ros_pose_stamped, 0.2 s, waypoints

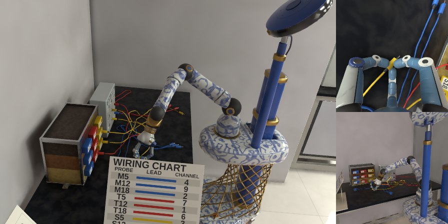R 611 222 9, 38 34 -86, 90 -34 27, 12, tips 0 -15 131, 12 6 130, -12 8 131. Base. Camera 710 1411 990, -17 -85 -50, -99 15 7
pose: {position: {x: 0.6107, y: 0.2217, z: 0.0089}, orientation: {x: -0.776, y: -0.574, z: -0.263, w: 0.022}}
gripper: {position: 0.0122}
thumb: {thumb_x: 0.0000, thumb_y: -0.0150, thumb_z: 0.1310}
index: {index_x: 0.0115, index_y: 0.0063, index_z: 0.1302}
middle: {middle_x: -0.0117, middle_y: 0.0080, middle_z: 0.1310}
base: {forward: 0.0000, left: 0.0000, turn_left: 0.000}

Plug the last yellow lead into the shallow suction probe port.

pose: {position: {x: 0.6033, y: 0.2178, z: 0.0420}, orientation: {x: -0.775, y: -0.574, z: -0.265, w: 0.018}}
gripper: {position: 0.0080}
thumb: {thumb_x: 0.0000, thumb_y: -0.0142, thumb_z: 0.1305}
index: {index_x: 0.0106, index_y: 0.0058, index_z: 0.1306}
middle: {middle_x: -0.0098, middle_y: 0.0055, middle_z: 0.1305}
